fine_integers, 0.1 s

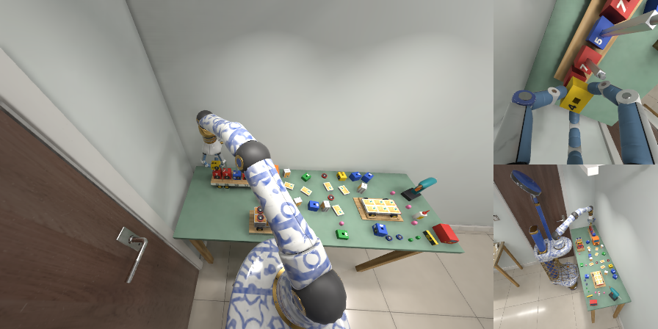R 569 350 168, -5 -2 -100, -100 -1 5, 40, tips 0 -24 144, 27 13 146, -27 13 146. Base. Camera 18 156 799, 66 4 -75, 6 -100 0
56931,35001,16806,21966,-21763,-314,3990,0,-2351,14383,2699,1343,14566,-2734,1281,14561,0,0,0

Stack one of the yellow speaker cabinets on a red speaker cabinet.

56849,34911,15573,21957,-21754,-302,2542,0,-2251,14383,2199,1243,14466,-2234,1182,14461,-5,6,-2
